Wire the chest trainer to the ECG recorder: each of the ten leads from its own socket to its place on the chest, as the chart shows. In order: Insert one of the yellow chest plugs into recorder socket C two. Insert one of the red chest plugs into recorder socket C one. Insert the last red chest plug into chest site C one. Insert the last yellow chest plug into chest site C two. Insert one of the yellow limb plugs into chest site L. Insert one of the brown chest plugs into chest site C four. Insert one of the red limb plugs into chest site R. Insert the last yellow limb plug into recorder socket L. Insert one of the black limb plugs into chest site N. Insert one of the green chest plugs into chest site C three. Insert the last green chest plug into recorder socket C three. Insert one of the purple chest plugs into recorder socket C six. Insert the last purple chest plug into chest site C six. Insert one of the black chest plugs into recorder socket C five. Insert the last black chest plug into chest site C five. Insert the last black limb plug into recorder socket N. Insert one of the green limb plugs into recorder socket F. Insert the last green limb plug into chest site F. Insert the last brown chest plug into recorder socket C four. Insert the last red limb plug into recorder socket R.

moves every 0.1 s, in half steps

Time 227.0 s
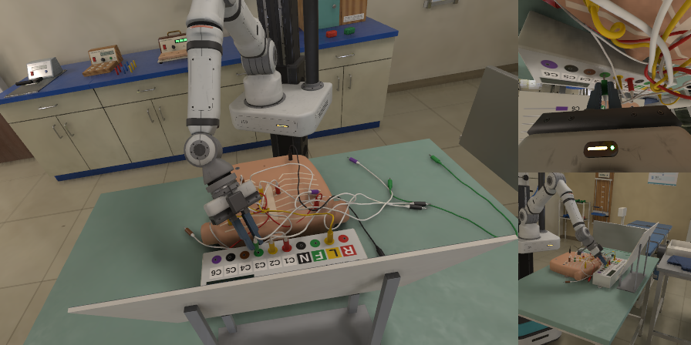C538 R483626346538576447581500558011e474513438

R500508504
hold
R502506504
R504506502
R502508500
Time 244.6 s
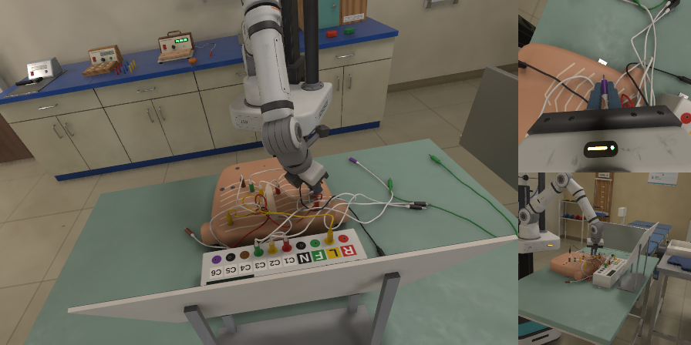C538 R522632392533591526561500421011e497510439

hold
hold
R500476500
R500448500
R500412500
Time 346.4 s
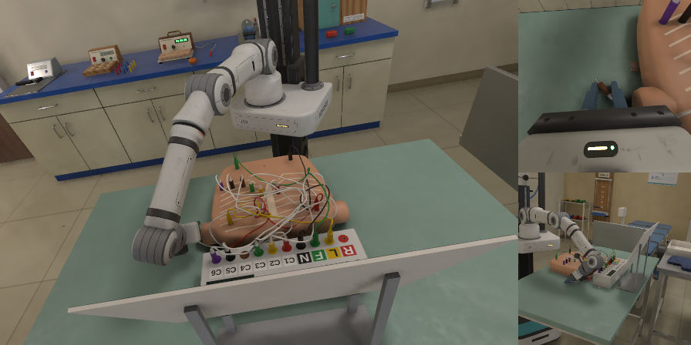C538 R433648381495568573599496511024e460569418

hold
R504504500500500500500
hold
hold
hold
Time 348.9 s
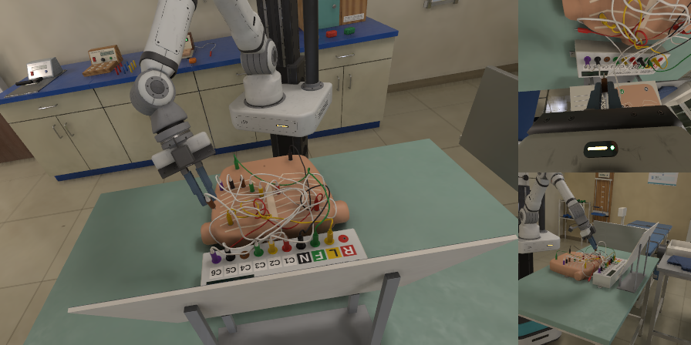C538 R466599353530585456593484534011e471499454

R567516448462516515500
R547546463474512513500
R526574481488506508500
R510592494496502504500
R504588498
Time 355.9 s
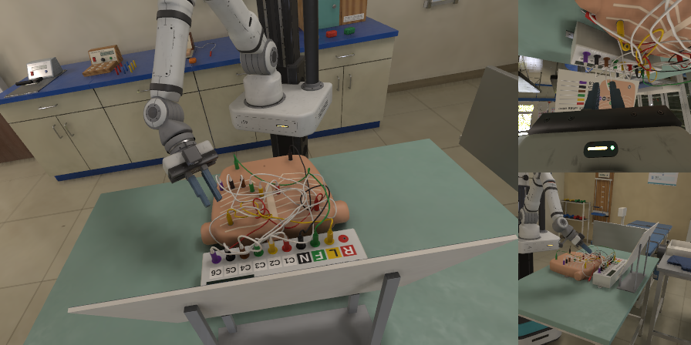C538 R462606361547563438577506564018e462501455

R460504483496436510500
R466512485500434514500
R470520489504436516500
R474530491509436520500
R478536491513438524500
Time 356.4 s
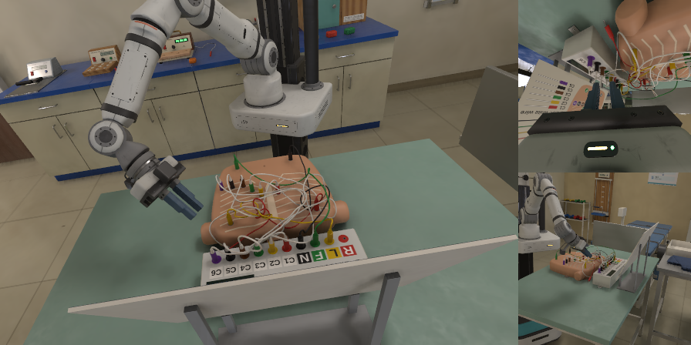C538 R453610358565571473528511595018e451518442

R480546491517442526500
R482556492519448528500
R488578494515462522500
R494596496508480512500
R498592500
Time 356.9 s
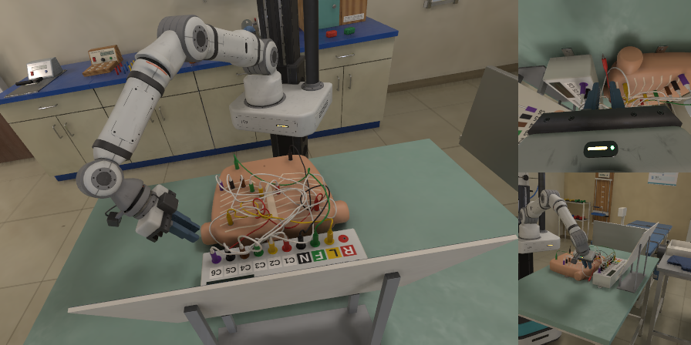C538 R449627356555583507489499599018e451539429

R500572500
R500540502
R500516500
hold
hold
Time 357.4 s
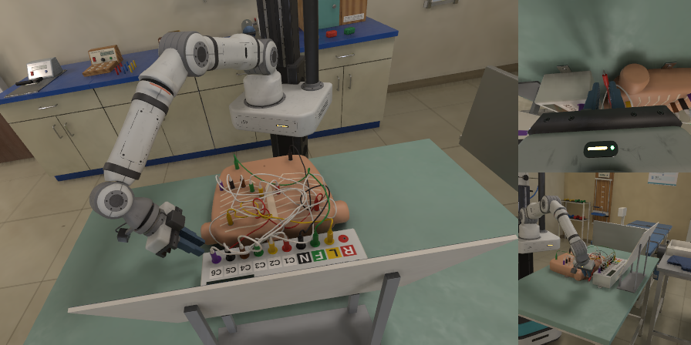C538 R449637356555583507489499599018e450545427

hold
R508506502
R516514504500498500500
R520518503
R518518504
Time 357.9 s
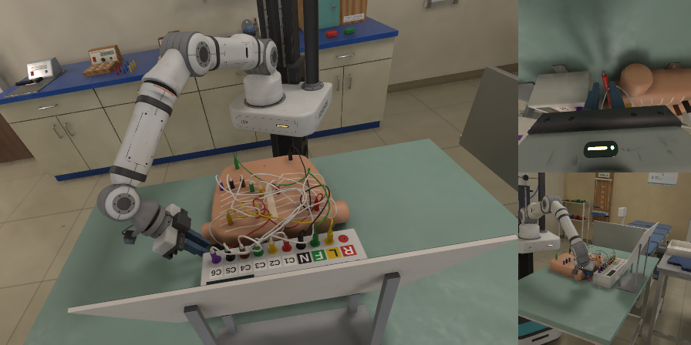C538 R452640356555583507488499599018e452545426

R516520504498498500500
R516520504
R514522502
R514520502
R512518502
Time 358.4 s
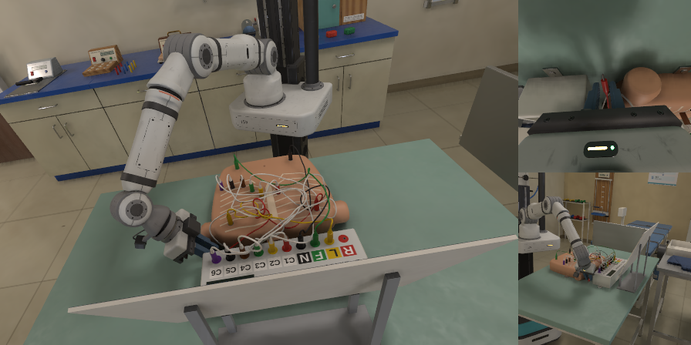C538 R456645357555583507487500599018e453546425

R508514502
R504510502
R502508502
R502506500
R502504500
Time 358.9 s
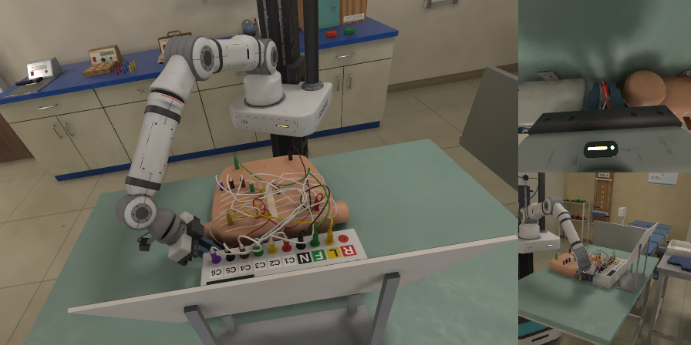C538 R457648357555583507487500599018e453547425

hold
hold
hold
R500500500500500500482
hold
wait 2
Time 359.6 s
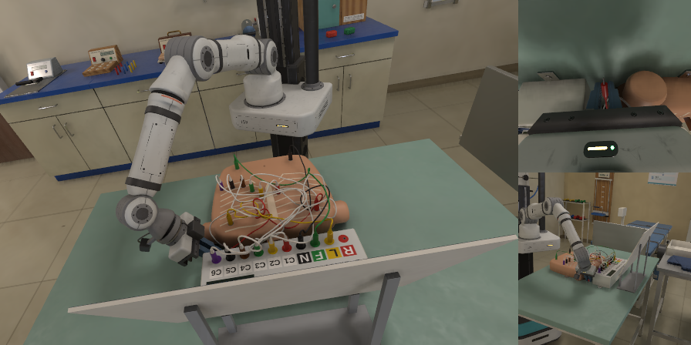C538 R457648357555583507487500599012e454548425

hold
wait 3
R496496500
R492492500
R482488498500500502500
R474486499500500506500
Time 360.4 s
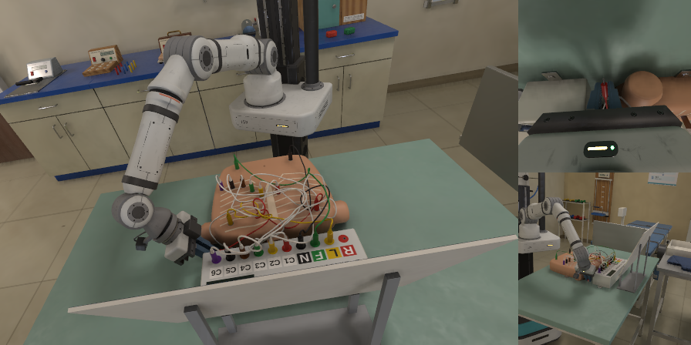C538 R454646357554584507487500599011e453547425

R464488497500500510500
R456488495498500512500
R448492495496498516500
R444494495496500518500
R442496495499500520500
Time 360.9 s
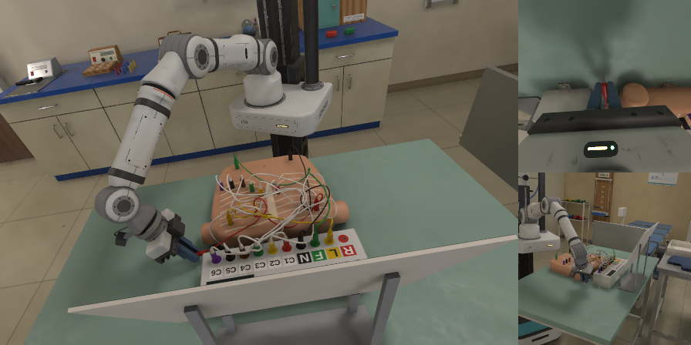C538 R442644356543590506487500599011e450547426

R442498493499500520500
R448502493496500518500
R458502495496500516500
R472500499498500512500
R482500498500500508500
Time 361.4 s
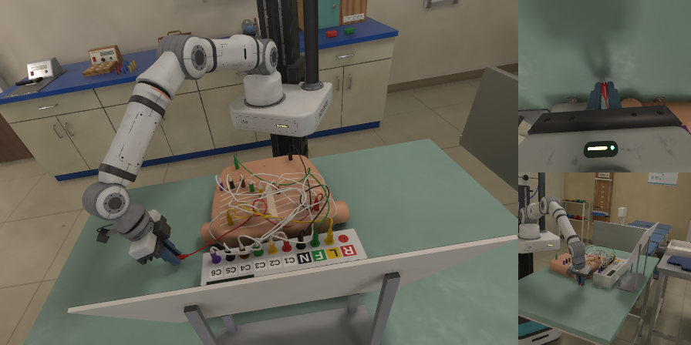C538 R431645355530595504486500599011e449547427

hold
hold
hold
R488500500498500504500
R474500499498500506500
R460500497498500510500
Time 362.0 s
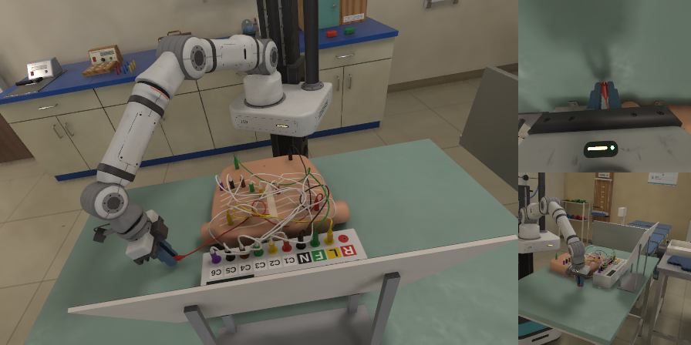C538 R429645355528596504486500599011e448547427

R452502495498500510500
R452506495498500510500
R460508495498500508500
R478508497500500508500
R494510500
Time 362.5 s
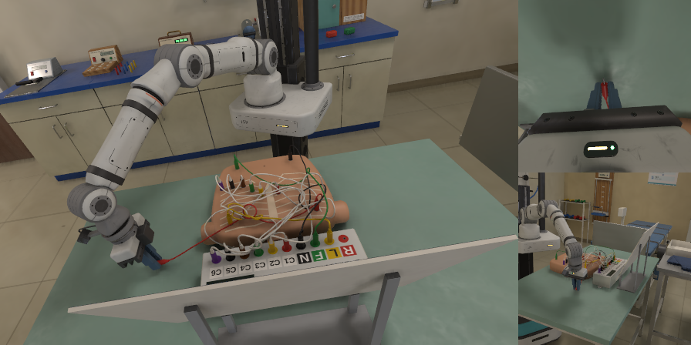C538 R418646353520598503486500599011e445552427

R508510502
R516510502
R518508502
R514506502
R508504500
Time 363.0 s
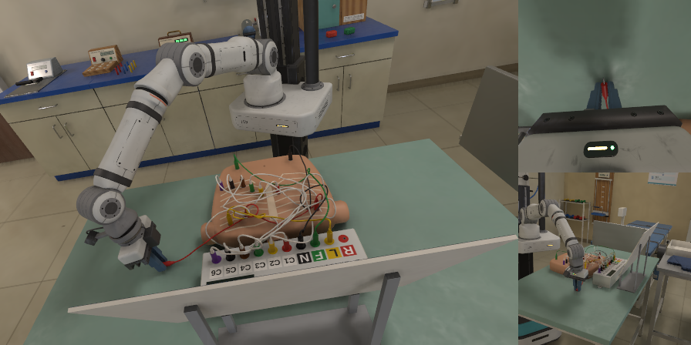C538 R421649354519598503486499599011e447551427

R504502500
hold
hold
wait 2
R500500500500500500513
hold
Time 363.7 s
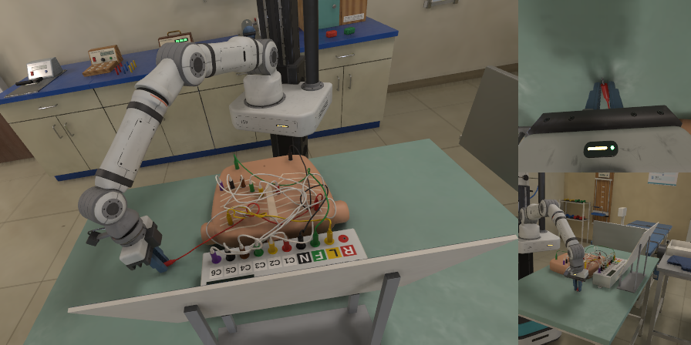C538 R422649354520598503486499599019e447551427

hold
hold
hold
hold
hold
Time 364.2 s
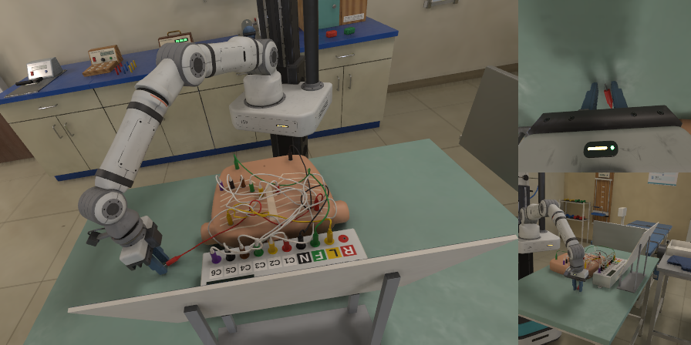C538 R422649354519598503486499599024e447551427

hold
R500498502500500500503
hold
R500492500498500502500
R502480500498498508500
R504466502496496512500
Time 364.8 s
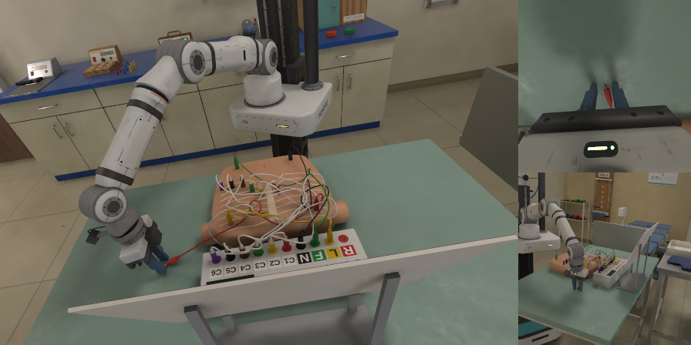C538 R422647354517598503486500599027e448548427

R506464502496496516500
R504466502496496518500
R508470502495494520500
R510472504495494522500
R512474506495494524500
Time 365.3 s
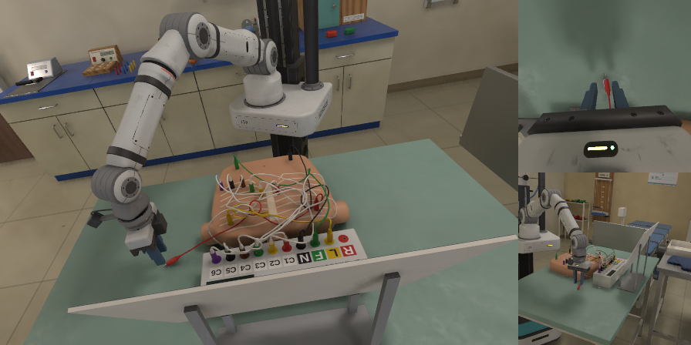C538 R424639354501600499481501598027e454535430

R514478506495494524500
R514480506495492526500
R516482508495492526500
R518484508495494528500
R520488507495494528500
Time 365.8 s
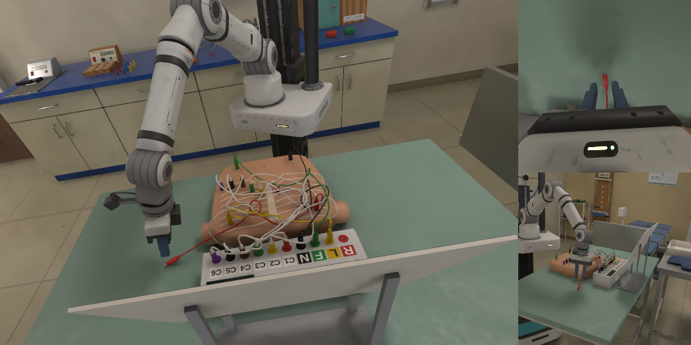C538 R427635356478597493475501597027e463524433

R522490509493492528500
R524492509493492530500
R526494509493492530500
R522496507495492524500
R512498504496496514500
